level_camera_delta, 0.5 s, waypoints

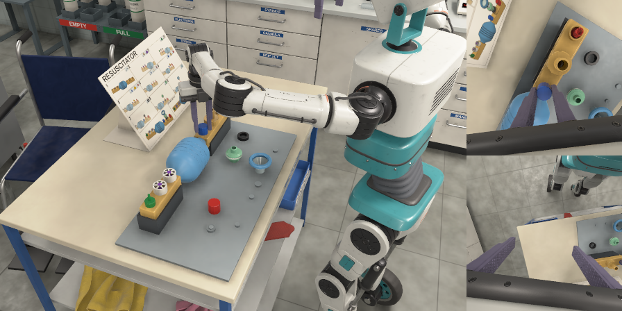R 314 581 1469, 0 100 0, -64 0 -77, 128. L -109 863 1191, 0 100 0, 97 0 25, 32. Base. Camera 984, -1 64 77, 100 1 0

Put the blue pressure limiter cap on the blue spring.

R500500500 L500502500500634500491 B500500500
